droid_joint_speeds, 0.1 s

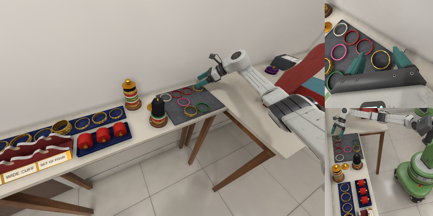R joints 77 62 -60 46 -87 75 -74, 843 -434 957, 62 35 -71, 49 -87 0, 78. Torso joints 450. Base. Camera 504 143 1372, 53 -45 -72, -64 -77 0

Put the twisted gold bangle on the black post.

[-0.04, -0.07, -0.01, -0.15, 0.01, -0.07, -0.17, 0.17, 0.001, 0.000, 0.000, 0.00]
